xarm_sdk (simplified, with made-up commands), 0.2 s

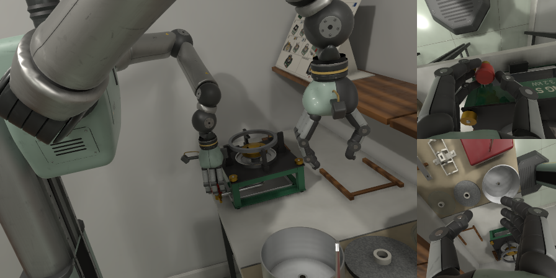R 524 -220 1144, 0 0 -100, -96 27 1, 51, tips 0 -35 145, 23 33 146, 0 34 147, -23 33 147. L 344 209 875, 0 -2 -100, 26 97 -2, 36, tips 0 25 145, 23 -17 145, 0 -29 147, -23 -18 145. Base. Camera 243 -747 1448, 10 92 -38, 97 -17 -17
right.set_servo_cartesian([523.7, -220.2, 1143.6, 179.7, 0.1, -105.4])
right.set_gripper_position(344)
right.move_thumb(0.0, -34.8, 145.0)
right.move_index(23.0, 33.1, 146.4)
right.move_middle(0.0, 33.9, 146.6)
right.move_ring(-23.0, 33.5, 146.8)
left.set_servo_cartesian([344.4, 209.2, 875.4, -178.6, 0.4, 165.2])
left.set_gripper_position(244)
left.move_thumb(0.0, 25.2, 145.4)
left.move_index(23.0, -17.4, 144.7)
left.move_middle(0.0, -28.8, 147.4)
left.move_ring(-23.0, -17.9, 145.1)
base.move(0.0, 0.0, 0.0)

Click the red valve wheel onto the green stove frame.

right.set_servo_cartesian([523.6, -220.1, 1143.7, 179.7, 0.1, -105.4])
right.set_gripper_position(348)
right.move_thumb(0.0, -35.1, 145.1)
right.move_index(23.0, 33.0, 147.1)
right.move_middle(0.0, 33.6, 146.5)
right.move_ring(-23.0, 33.6, 146.1)
left.set_servo_cartesian([344.5, 209.1, 875.4, -178.6, 0.4, 165.2])
left.set_gripper_position(315)
left.move_thumb(0.0, 30.8, 145.3)
left.move_index(23.0, -28.2, 145.7)
left.move_middle(0.0, -33.5, 146.4)
left.move_ring(-23.0, -28.2, 146.2)
base.move(-0.1, 0.1, 0.0)
